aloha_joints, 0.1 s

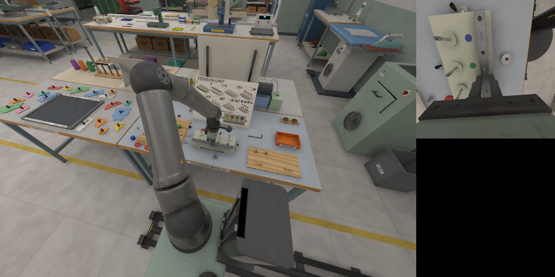R joints 52 42 -44 117 46 40 53, 58 -451 60, 0 0 -100, -1 100 0, 17. Torso joints 510. Base. Camera -48 75 737, 16 -62 -77, -97 -25 0
[0.915, 0.736, -0.766, 2.042, 0.809, 0.695, 0.920, 0.16, 0.510, 0.000, 0.000, 0.000]

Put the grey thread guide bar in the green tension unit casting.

[0.918, 0.741, -0.762, 2.039, 0.812, 0.693, 0.918, 0.10, 0.510, 0.000, 0.000, 0.000]
